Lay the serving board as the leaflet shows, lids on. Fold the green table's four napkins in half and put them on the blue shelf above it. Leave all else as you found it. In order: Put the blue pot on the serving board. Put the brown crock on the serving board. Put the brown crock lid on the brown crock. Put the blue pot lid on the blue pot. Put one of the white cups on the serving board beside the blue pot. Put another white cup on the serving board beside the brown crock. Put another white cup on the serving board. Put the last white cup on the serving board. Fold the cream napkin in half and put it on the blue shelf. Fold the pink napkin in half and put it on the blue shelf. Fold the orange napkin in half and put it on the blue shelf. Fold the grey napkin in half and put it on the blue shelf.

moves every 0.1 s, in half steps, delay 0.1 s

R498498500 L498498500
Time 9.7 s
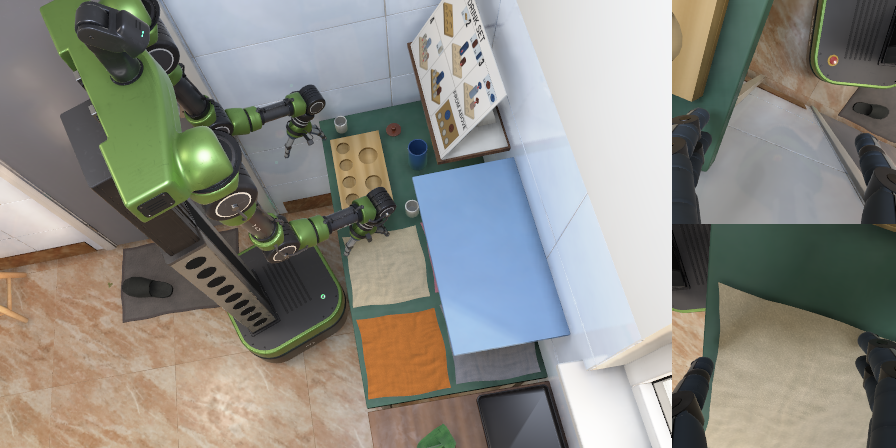C567 R468951418500600500587500549126t500425646i512574647m488574647e414861388 L414951515500600500413500451126t500575645i512426647m488426647e360861485

R498494500503500497500 L498494498501502496500
R498486498504498493500 L499486496504504493500
R498476498507496487500 L502474492507506485500
R499462496511492480500 L503460488511510478500
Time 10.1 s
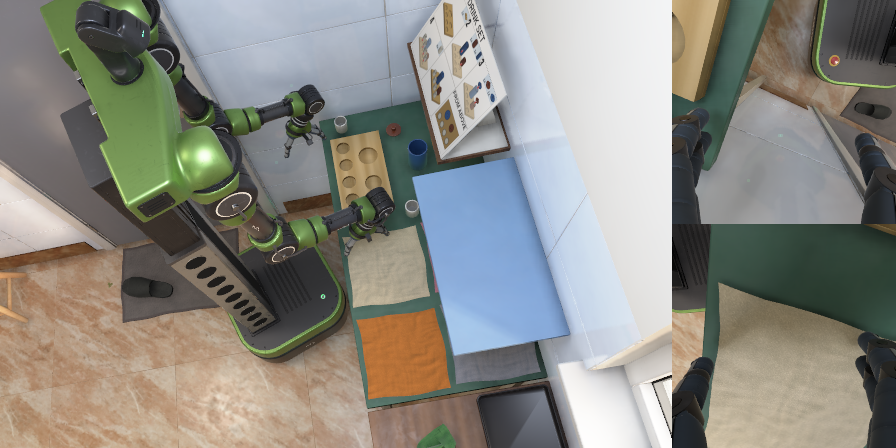C567 R468950418501600501587498549126t500425646i512574647m488574647e413861388 L414950515502600501412502452126t500575645i512426647m488426647e359861484

R499452496516492475500 L503450484512512472500
R499444496519490471500 L504442482516514467500t500499500i500501500m500501500
R499442494521494472500 L503440484514510466500
R501444494520498474500t500501500i500499500m500499500 L505444487511502468500
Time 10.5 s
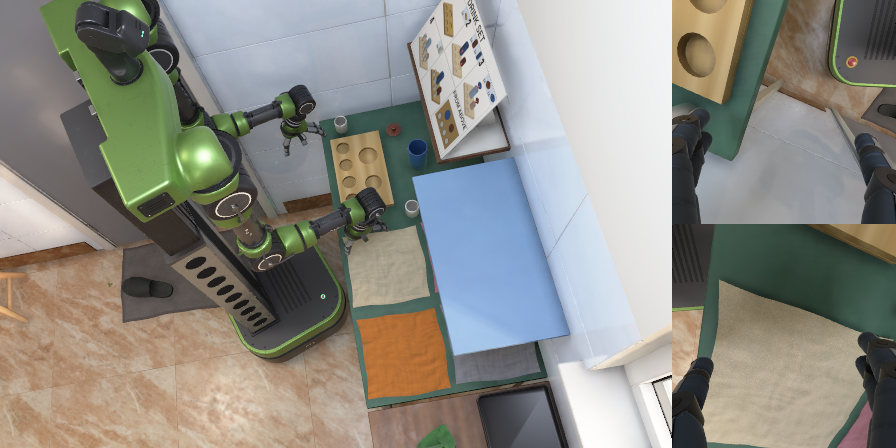C567 R468943418514599510584483552126t500425646i512574647m488574647e404861383 L416942513516598507411518458126t500575646i512427647m488427647e350861479

R503450495519508480500t500503501i500498501m500498501 L508452492504490472500t500497501i500502501m500502501
R505458497519516488500t500512504i500491503m500491503 L510462494497478477500t500499500i500501500m500501500
R507466497520526494500t500503500i500499500m500499500 L511470496490468479500t500498501i500502501m500502501
R507474497520530500500t500508503i500493502m500493502 L511474498488464481500t500493503i500506502m500506502
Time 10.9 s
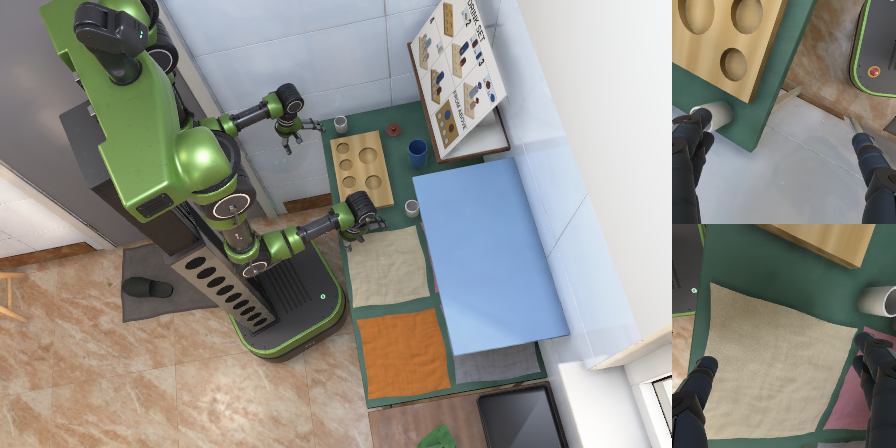C567 R469935418524595519583470546120t500432648i512569648m488569648e395861378 L417935511530595511417532454126t500573646i512428647m488428647e341861474

R507476495522534503500t500498497i500501498m500501498 L509476498485460482500t500497501i500502501m500502501
R505478495521536505500t500500498i500499498m500499498 L508478500485460484500t500489503i500508502m500508502
R505478495521536505500i500500498m500500498 L508478500485458484500t500503499i500498499m500498499
R505478495521536507500t500502499i500497499m500497499 L508478500485458484500t500494501i500505501m500505501
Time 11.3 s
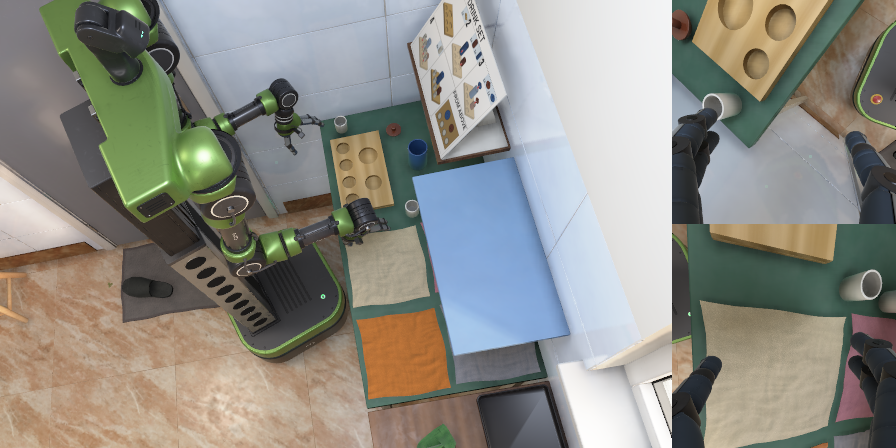C567 R470932417527593525590467527117t500433646i512567647m488567647e392860378 L419932511536593511431535436115t500565648i512433649m488433649e338860472

R507478495521536507500t500504500i500496500m500496500 L509478498483458484500t500504497i500498498m500498498
R505478495521536507500t500502500i500499500m500499500 L511478498483458484500t500498500i500501500m500501500
R505478495521538507500t500509502i500493502m500493502 L511478498483458484500t500491501i500507501m500507501
R505478495521538505500t500503500i500496500m500496500 L510478500485458482500t500500499i500500499m500500499
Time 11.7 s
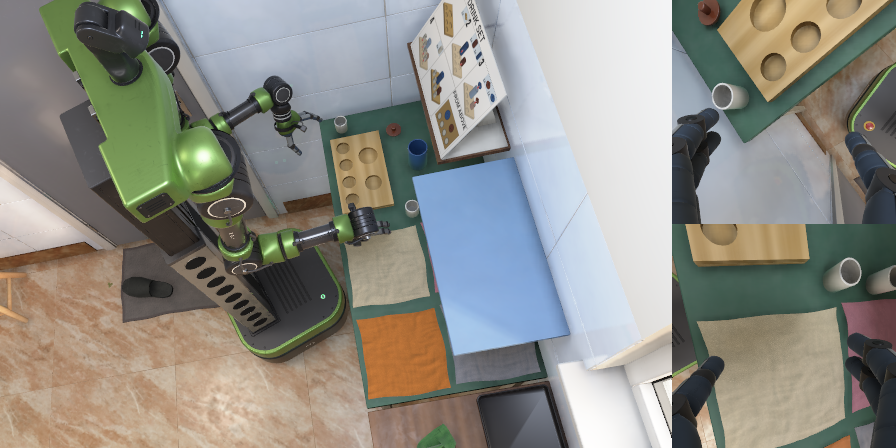C567 R472928417529591530595468506111t500436646i512564647m488564647e390860379 L421928511541590512450533420115t500566647i512434648m488434648e337860470

R505478495521536505500t500503499 L508478500485458482500t500494501i500505501m500505501
R505478495521536505500t500501499i500498499m500498499 L509478498485458484500t500505497i500498498m500498498
R507478495521536507500t500503499i500497499m500497499 L511478498485460484500t500499500i500501500m500501500
R507478497521536507500t500504500i500496500m500496500 L511478498485460484500t500490501i500508501m500508501
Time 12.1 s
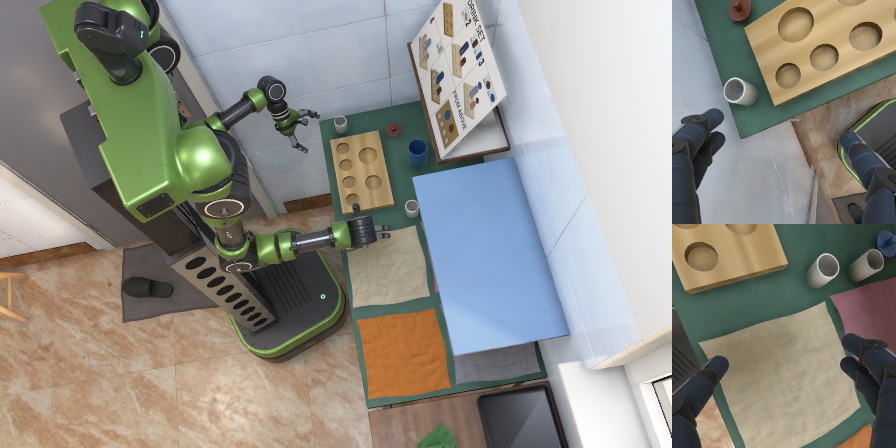C567 R473925416532588534595472484101t500440646i512559647m488559647e387859381 L423925511546588515472530409108t500562647i512437648m488437648e335859467

R507478497521536507500t500505500i500495500m500495500 L511478498485460484500t500502499i500498499m500498499
R505478497521536507500t500504500 L510478500485458482500t500494500i500504500m500504500
R505478497521538505500t500512501i500491501m500491501 L510478500484458482500t500505498i500497498m500497498
R505478497521538505500t500503500i500497500m500497500 L508480500484458482500t500495500i500503500m500503500
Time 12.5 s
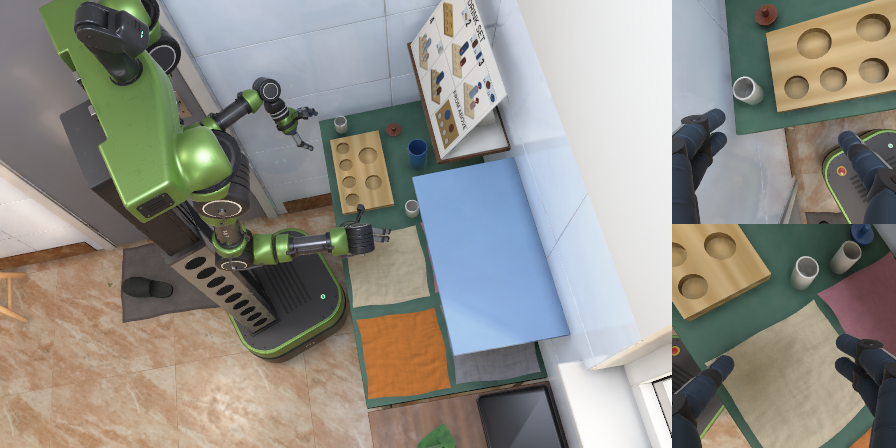C567 R474922416536586537590478463091t500446646i512554647m488554647e385859382 L425922511550585518495524403102t500558647i512440648m488440648e333858464

R507478495521536505500t500503500i500496500m500496500 L511478498483458484500t500504499i500499499m500499499
R505478495521536507500t500503500 L511478498485458484500t500496500i500503500m500503500
R507478497521536507500t500511499i500492500m500492500 L511478498485458484500t500503499i500500499m500500499
R507478497521536507500t500501500i500499500m500499500 L511478498485458484500t500496500i500503500m500503500
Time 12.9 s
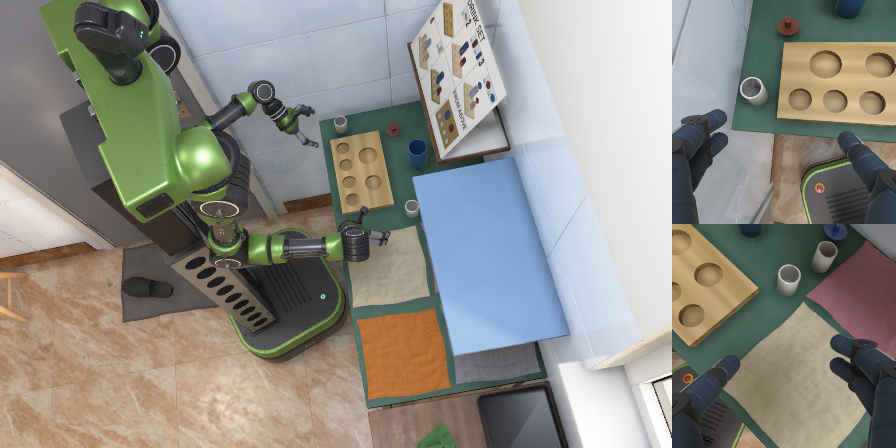C567 R475918416540583539582486444080t500452646i512549647m488549647e382858384 L426918511552582522519515403100t500558647i512441647m488441647e330857461

R507478497520536504500t500508500i500492500m500492500 L509480498485460484500t500502499i500499499m500499499
R505480497520534504500t500499500i500500499m500500499 L509480498487462485500t500496500i500503500m500503500
R503484497516528503500t500502500i500499500m500499500 L506484499488468487500t500502500i500500499m500500499
R502486498514522503500t500498500i500499500m500499500 L506486499490474490500t500501500
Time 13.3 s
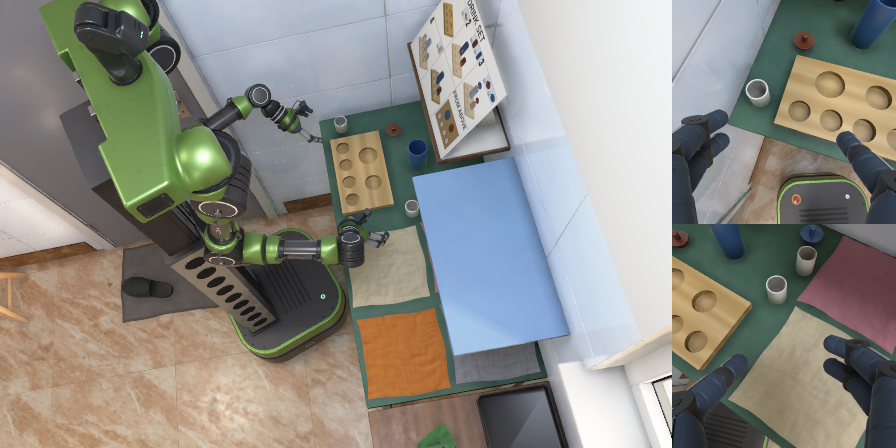C567 R476915415545580539570495429069t500458646i512544647m488544647e379857385 L428915511553580528540505408097t500557646i512443647m488443647e326855459

R502490498510516502500 L504490499493482492500i500499500m500499500
Lt500501499
hold
hold
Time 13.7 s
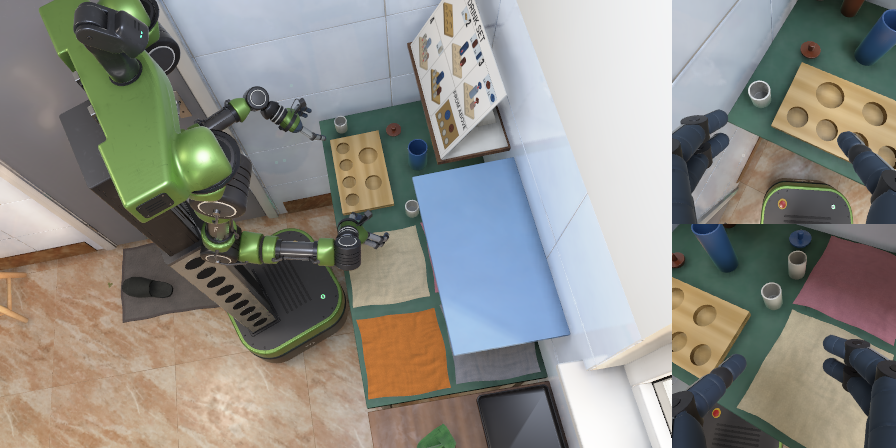C567 R477914415548579539563500423070t500456646i512543647m488543647e377857386 L429914511553579530549500413100t500559646i512442646m488442646e324854458

hold
B501500498
B504502489
B509505474
B515509456
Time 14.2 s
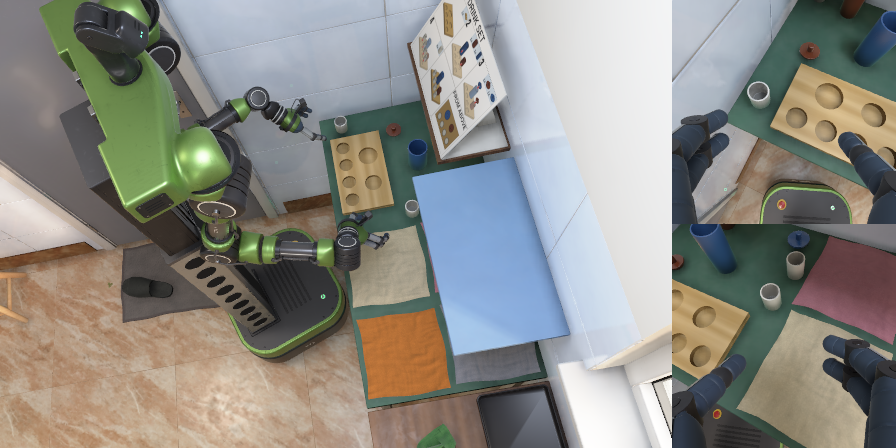C567 R477914414548579539562500422069t500456646i512543647m488543647e377857386 L430914511554579530548500412100t500559645i512442647m488442647e324854459

B521511442
B524512433
B525512430
B524512433
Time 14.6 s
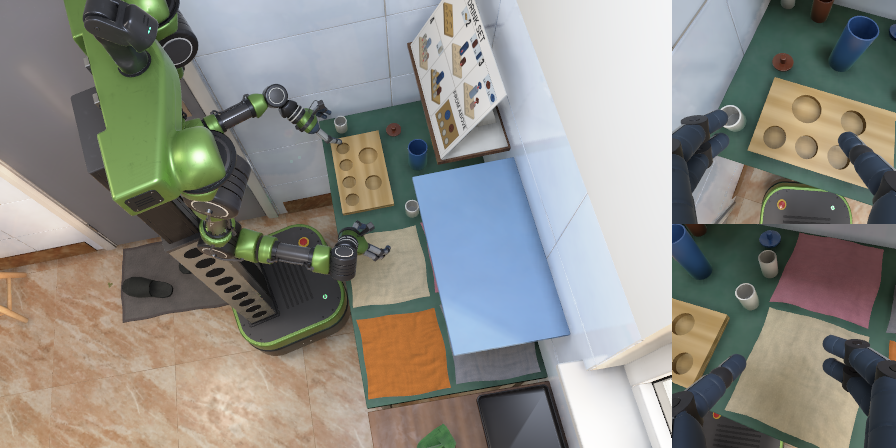C567 R479913404553579531550500413069t500456646i512543647m488543647e376857392 L447914507558579521534500406100t500559645i512442647m488442647e335854471

B521511441
B516508455
B509504472
hold
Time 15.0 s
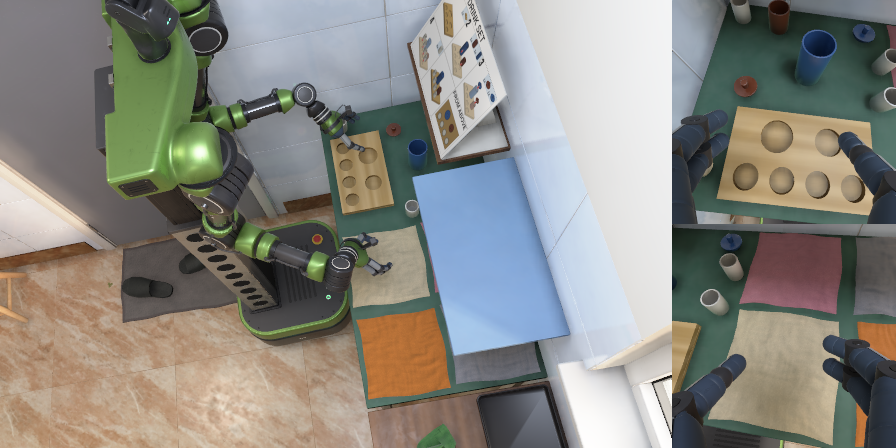C567 R481914393558579521535500406069t500456646i512543647m488543647e376857398 L467914500560579511518500402100t500559645i512442647m488442647e349854483

hold
hold
hold
hold
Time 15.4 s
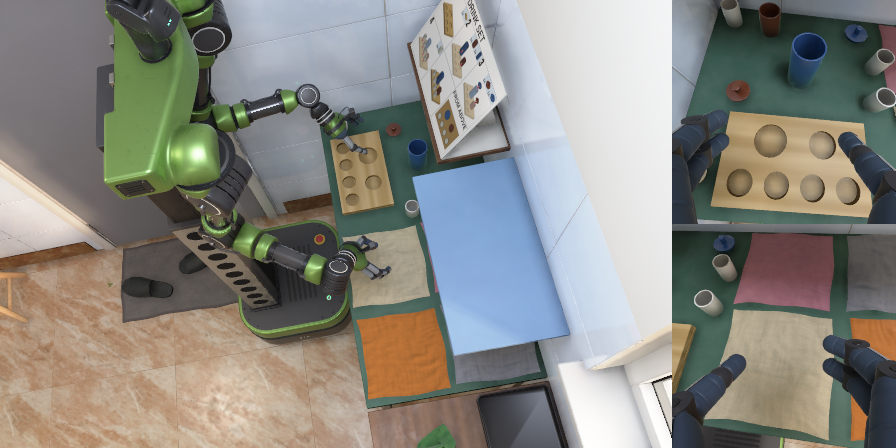C567 R480914391558579521533500406069t500456646i512543647m488543647e376857398 L468914498561579510516500401100t500559645i512442647m488442647e350854483

hold
hold
hold
Re500506500 Le498506500
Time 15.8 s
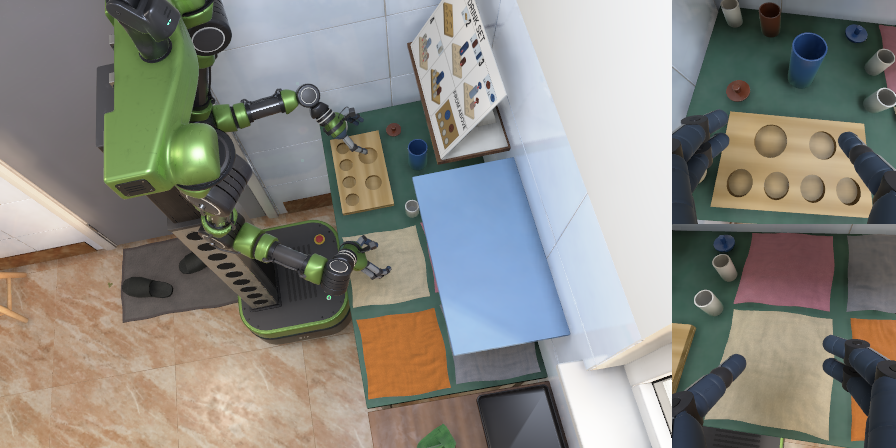C567 R481914391558579520533500406069t500456646i512543647m488543647e376857398 L468914498561579510516500401100t500559645i512442647m488442647e351854484

hold
hold
hold
hold
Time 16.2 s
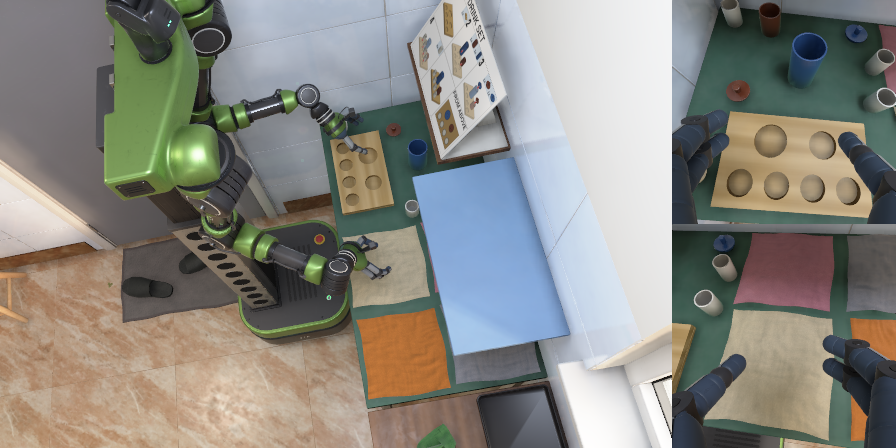C567 R480914391558579520533500406069t500456646i512543647m488543647e376857398 L468914498561579510516500401100t500559645i512442647m488442647e351855484

L513504499
L528508496500498498500t500498500i500501500m500501500
L551516493501496496500t500499500
L570522491501494496500t500498500
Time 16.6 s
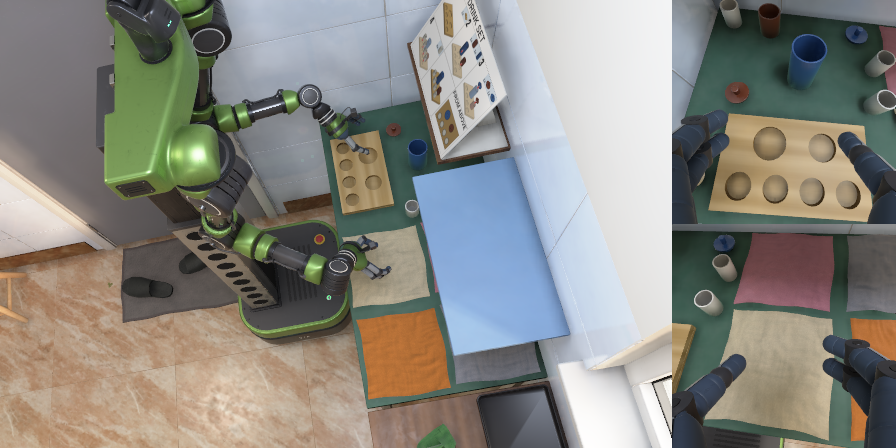C567 R480914391558579520533500406069t500456646i512543647m488543647e376857398 L470915498561579510517500401099t500558645i512442646m488442646e351855484

L587526488501494494500i500502500m500502500
L600530485501492494500i500501500m500501500
L606532485501492494500t500495501i500504501m500504501
L608534483501492494500t500499500i500501500m500501500
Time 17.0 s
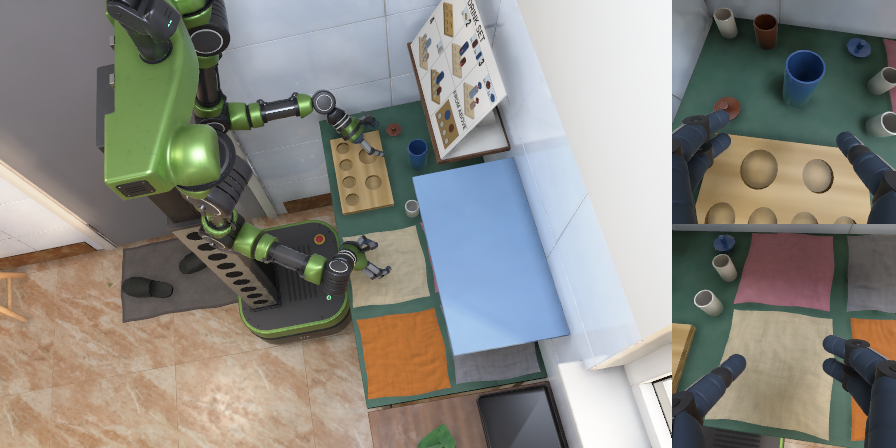C567 R480914391558579520533500406069t500456646i512543647m488543647e376857398 L483919496562577513520500402096t500557645i512444646m488444646e360859490

L605540487499494494500t500495500i500503500m500503500
L600546492499494494500t500501500i500501500m500501500
L591558498t500501500
L584566502501496496500
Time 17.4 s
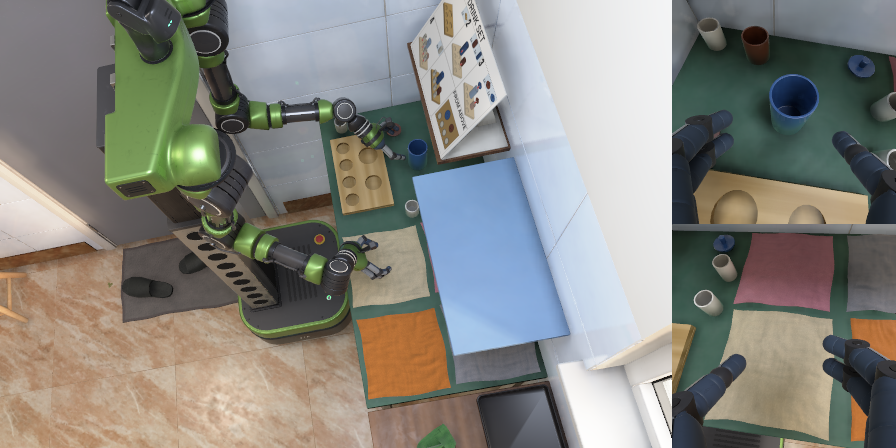C567 R481914391558579520533500406069t500456646i512543647m488543647e376857398 L500925494564575516524500403091t500554646i512446647m488446647e375862494

L571572505
L559572509
L547562510
L535550510
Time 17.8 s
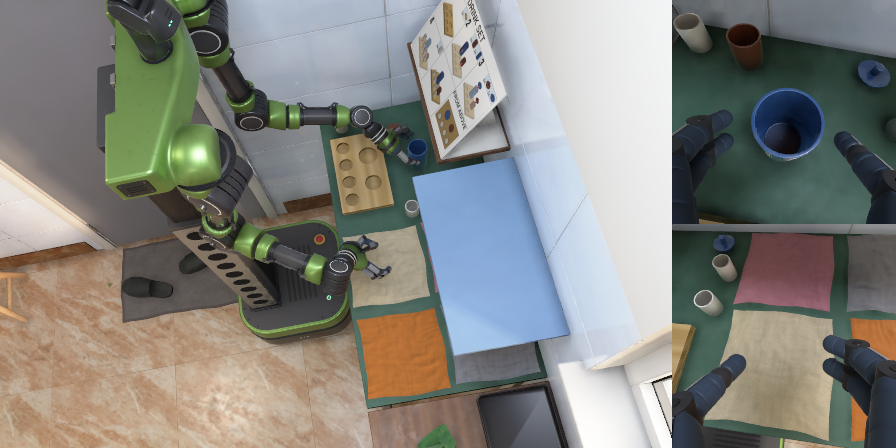C567 R481914391558579520533500406069t500456646i512543647m488543647e376857398 L511936495565574517525500403092t500555646i512446647m488446647e389862495

L521530507
hold
L502506500
hold
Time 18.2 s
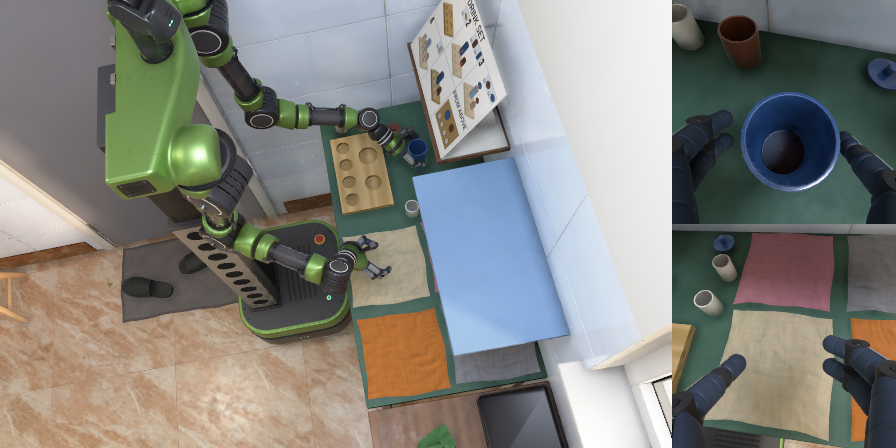C567 R481914391558579520533500406069t500456646i512543647m488543647e376857398 L515941496565574517525500403092t500555646i512446647m488446647e397862496

hold
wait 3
L496498499
L494498499
hold
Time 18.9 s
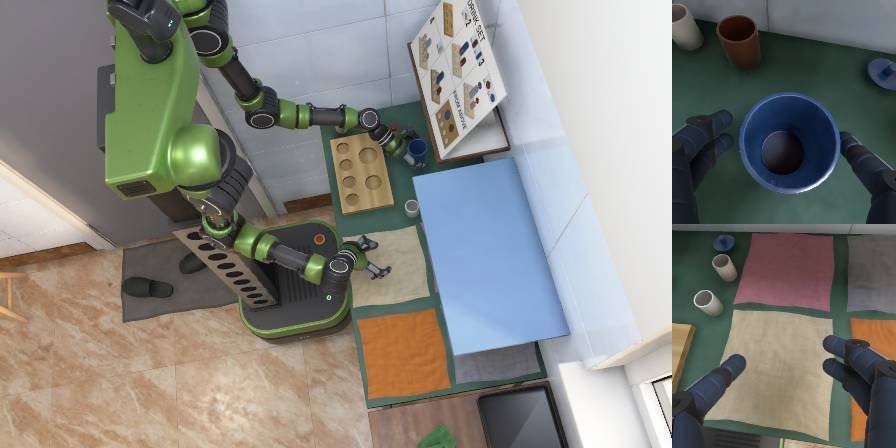C567 R481914391558579520533500406069t500456646i512543647m488543647e376857398 L515942496565574517525500403092t500555646i512446647m488446647e397861496

hold
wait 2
L498496498t500498500i500501500m500501500
L497494497t500491500i500506500m500506500
L495494495t500495500i500504500m500504500
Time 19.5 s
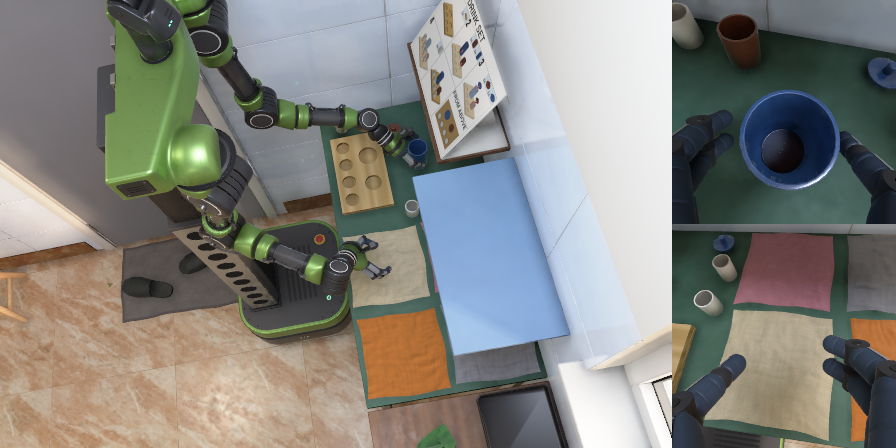C567 R481914391558579520533500406069t500456646i512543647m488543647e376857398 L514942496565574517525500403092t500555646i512446647m488446647e397862496

L495494495t500497500i500505500m500505500
Lt500493500i500506500m500506500
Lt500499500i500502500m500502500
Lt500501500
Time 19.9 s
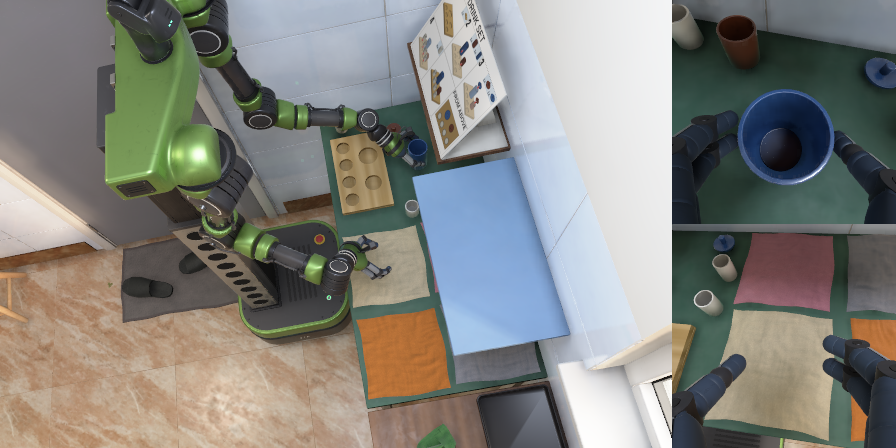C567 R481914391558579520533500406069t500456646i512543647m488543647e376857398 L514941495565574517525500403079t500548646i512452647m488452647e396862496

Lt500496500i500504500m500504500
Lt500488500i500512500m500512500
hold
Lt500498500i500502500m500502500
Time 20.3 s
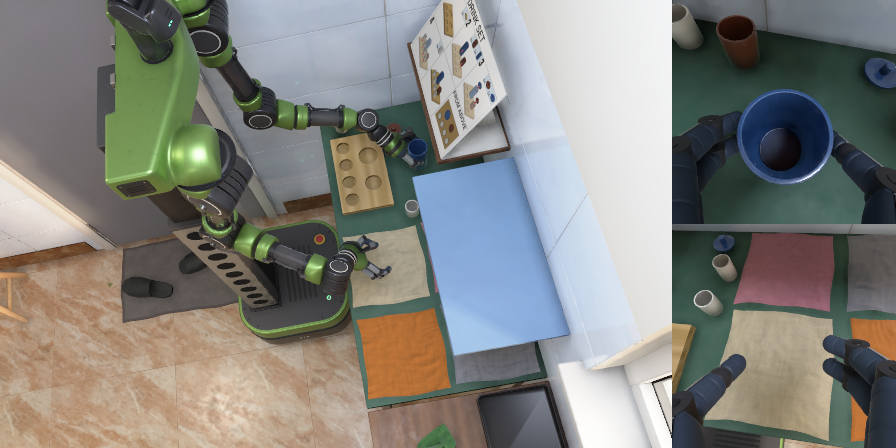C567 R481914391558579520533500406069t500456646i512543647m488543647e376857398 L514941495565574517525500403064t500540646i512460647m488460647e396862496

Lt500492498i500504499m500505499
Lt500483496i500510498m500512498
Lt500478495i500515497m500517497
Lt500481496i500515498
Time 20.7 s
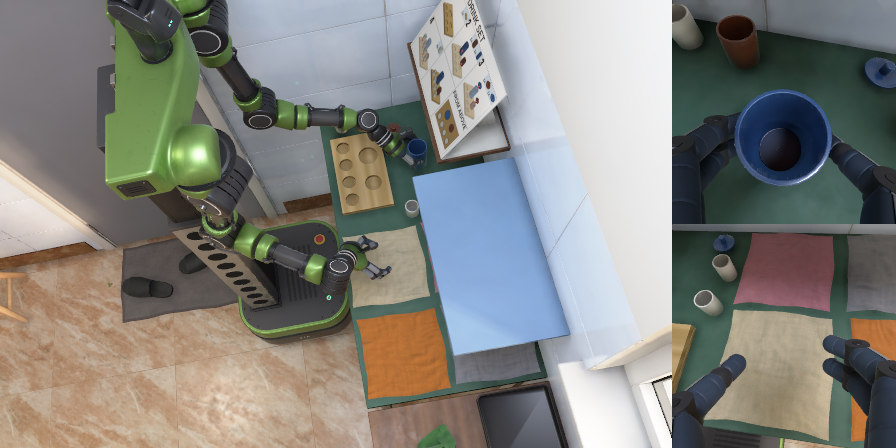C567 R481914391558579520533500406069t500456646i512543647m488543647e376857398 L514941495565574517525500403059t500537645i512462646m488461647e396862496

Lt500478496i500519497m500521497
hold
Lt500478495
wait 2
L498486500
L496470499
L494450501
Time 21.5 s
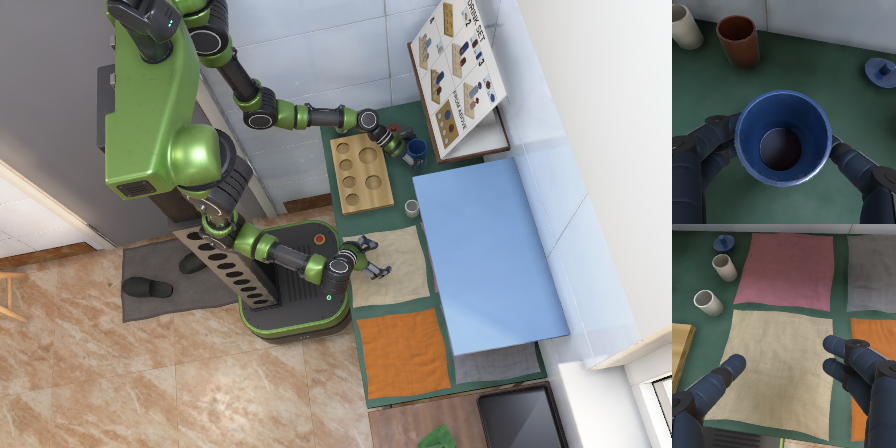C567 R481914391558579520533500406069t500456646i512543647m488543647e376857398 L514941495565574517525500403058t500537645i512463646m488462647e396862496

L487436501
L470436506
L451444508500498500500
L426462512
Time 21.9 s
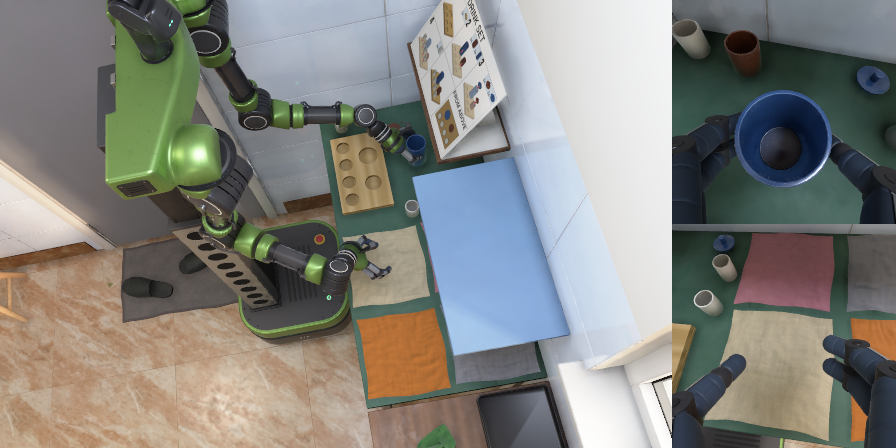C567 R481914391558579520533500406069t500456646i512543647m488543647e376857398 L513933496565574517525500403058t500537645i512463646m488462647e391862495

L409478515500496500500
L396490518502496500500
L391496519
L389498520502496500500
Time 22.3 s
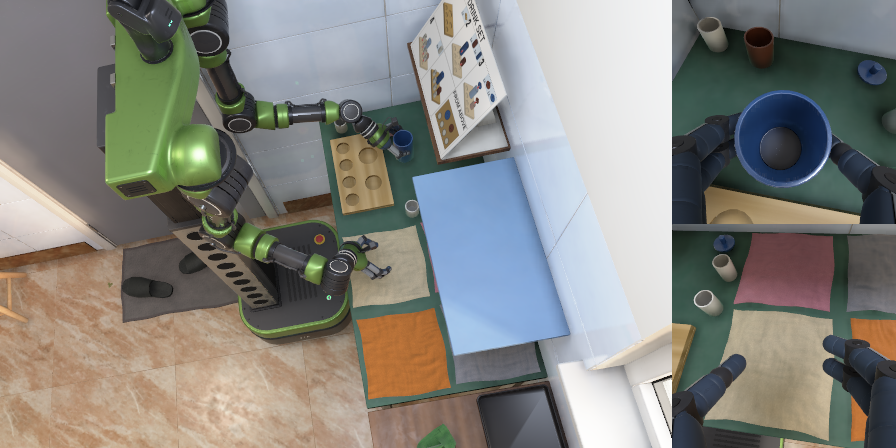C567 R481914391558579520533500406069t500456646i512543647m488543647e376857398 L500928498564575518527500404058t500537645i512463646m488462647e378862494

L389500520
L391502519502496500500
L396506518
L411514515502496500500
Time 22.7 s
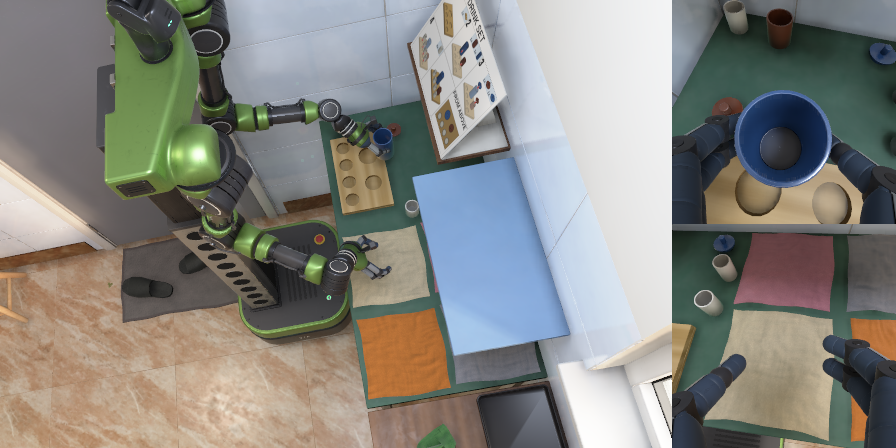C567 R481914391558579520533500406069t500456646i512543647m488543647e376857398 L484929501564575519528501404058t500537645i512463646m488462647e363859490

L428524511
L456532507
L475538503
L489530502
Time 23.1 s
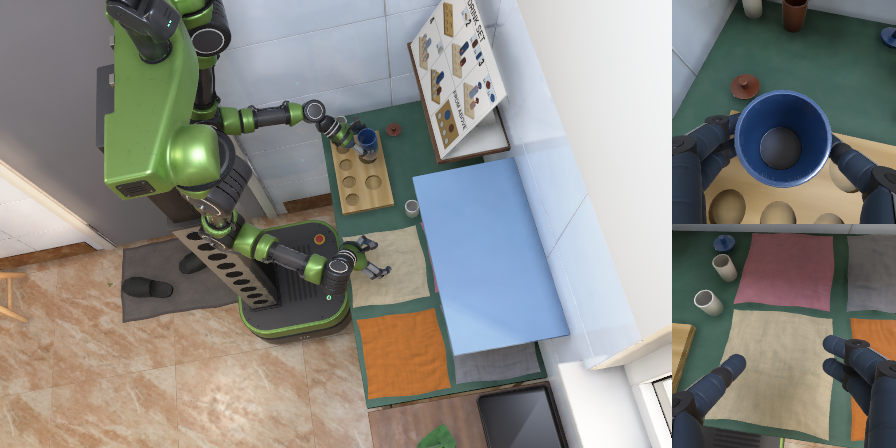C567 R480914391558579520533500406069t500456646i512543647m488543647e376857398 L472932503563575521530502405058t500537645i512463646m488462647e355857486

hold
hold
hold
hold
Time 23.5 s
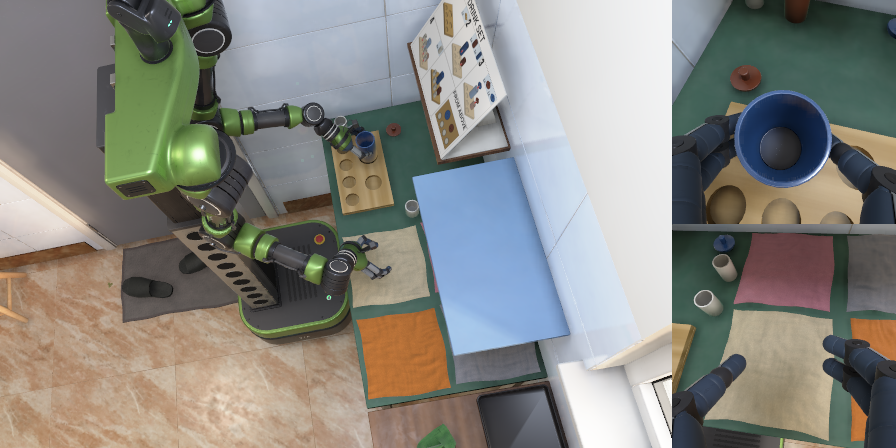C567 R481914391558579520533500406069t500456646i512543647m488543647e376857398 L470936503563575521530502405058t500537645i512463646m488462647e355857486

hold
L500500500500500502500
L502502500
L502506500499500504500
L500508500
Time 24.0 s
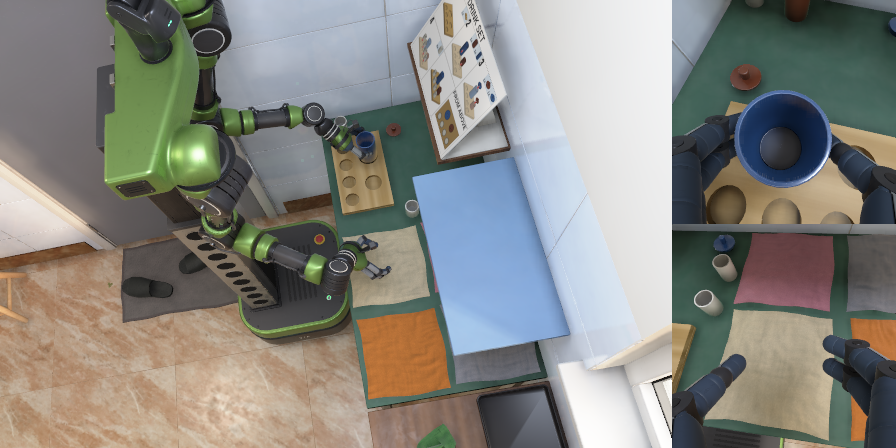C567 R480914391558579520533500406069t500456646i512543647m488543647e376857398 L471936503563575521530502405058t500537645i512463646m488462647e355857486

L500510500
L498510500
L498512500
L498512500
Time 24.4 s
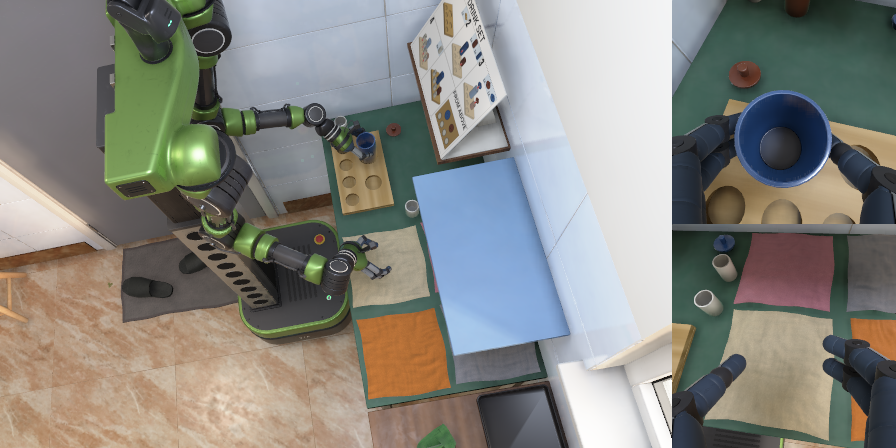C567 R480914391558579520533500406069t500456646i512543647m488543647e376857398 L471938503562576521530502405058t500537645i512463646m488462647e356857486

L500512500
L500510500
L498510500
L498498500
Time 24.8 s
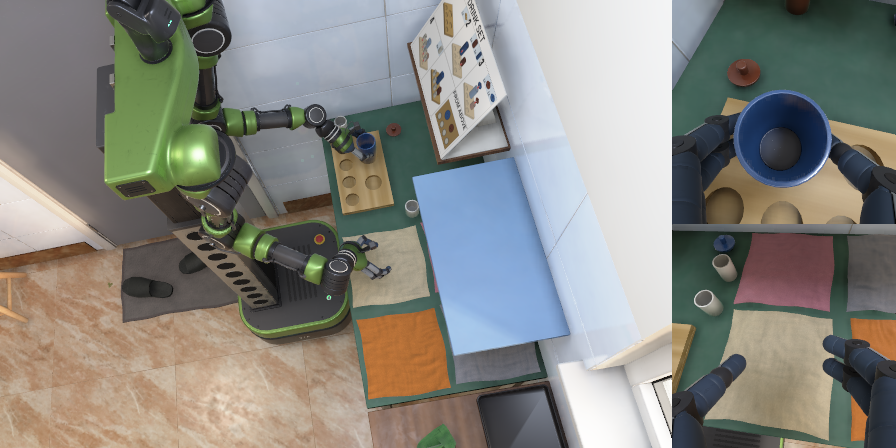C567 R480914391558579520533500406069t500456646i512543647m488543647e376857398 L471939503562576521530502405058t500537645i512463646m488461647e357858487

hold
hold
hold
hold
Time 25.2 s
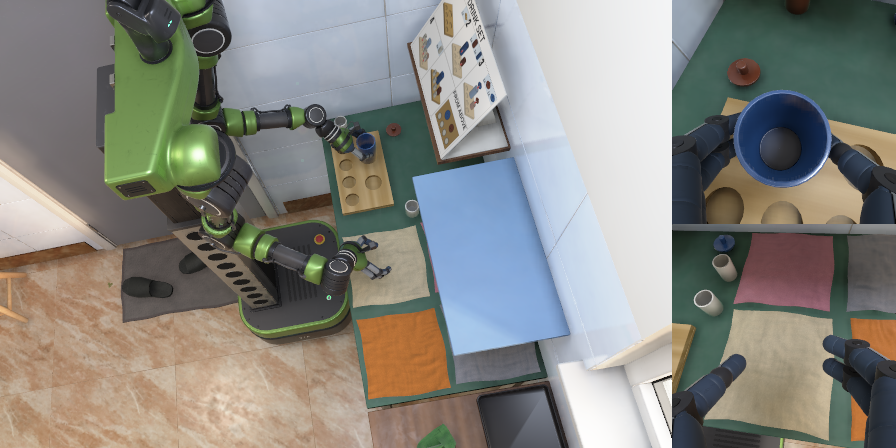C567 R480914391558579520533500406069t500456646i512543647m488543647e376857398 L471939503562576521530502405058t500537645i512463646m488461647e357858487

hold
L498500500t500483497i500515498m500516497
Lt500493499i500506499m500506499
Lt500501500i500499500m500499500
Lt500502500i500498500m500498500
Lt500503500i500497500m500497500
Lt500504500i500496500m500496500
Lt500512500i500490500m500491500
Lt500510501i500492500m500493500
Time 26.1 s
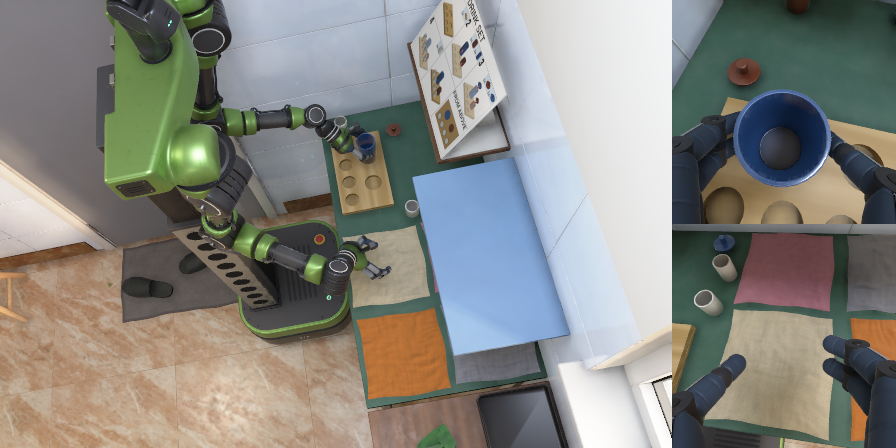C567 R480914391558579520533500406069t500456646i512543647m488543647e376857398 L471939503562576521530502405065t500540645i512459647m488458647e357857487

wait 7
L500500500
hold
hold
R503502503 L498486500
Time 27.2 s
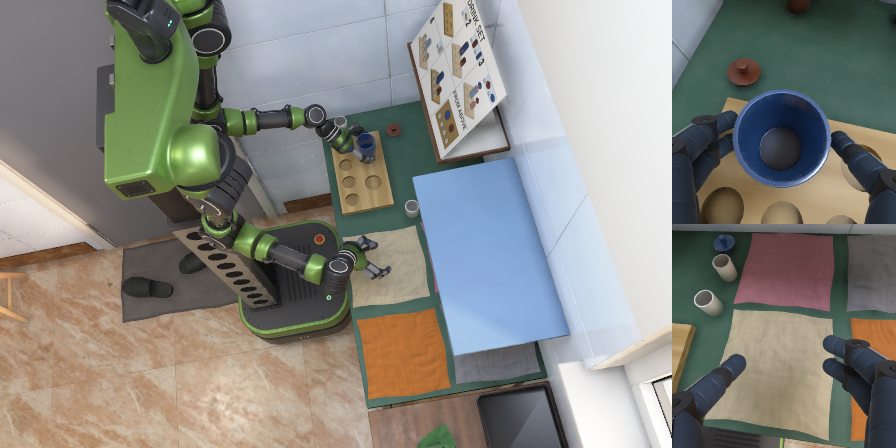C567 R480914391558579520533500406069t500456646i512543647m488543647e376857398 L471939503562576521530502405082t500550646i512451647m488451647e357858487

R509504506500500502500 L496470499
R518508512t500505500i500496500m500496500 L494446499
R525512516499502504500t500503500i500497500m500497500 L494430501
R530516521499502506500t500506499i500496499m500496499 L503424503500500498500
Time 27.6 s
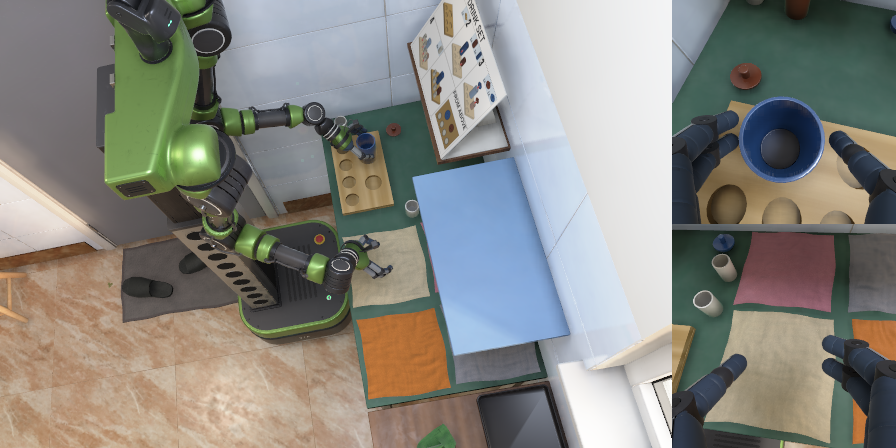C567 R482914392558579520533500406066t500458646i512541647m488541647e377858397 L470934503562576521530502405082t500550646i512451647m488451647e356857486

R534518524498502508500t500514498i500489499m500489499 L520430511
R537518527496502507500t500502500i500498500m500498500 L549448519499500496500
R539520527t500508499i500493500m500493500 L574468529499500494500
R539520527497502505500t500496501i500501501m500501501 L593482535500500492500
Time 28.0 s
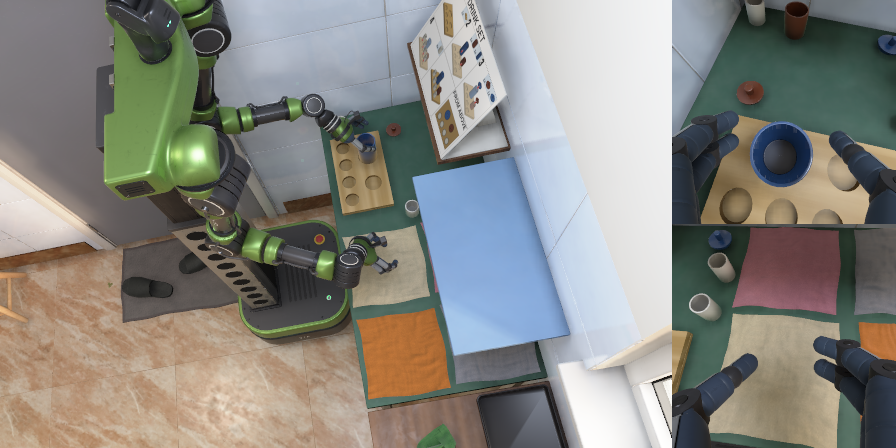C567 R487917396555582519532500405052t500466645i512535646m488535646e380859393 L474924504563575521530501405082t500550646i512451647m488451647e354856485

R539520525499502506500t500499500i500499500m500499500 L598492536502500492500
R538518525499502506500 L597494536502500492500
R534516524499502506500i500499500m500499500 L589496534502500492500
R527514518t500501500 L574496529
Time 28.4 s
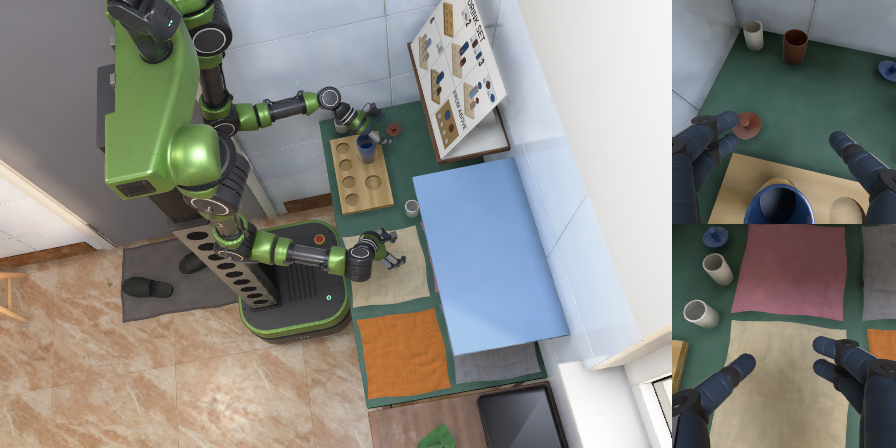C567 R493921399552584517531500405051t500465645i512534647m488534647e385860390 L489923510566572521530501405082t500550646i512451647m488451647e366860489

R519510515499500504500 L557496521
R510506508 L536496512
L517498506500500498500
hold
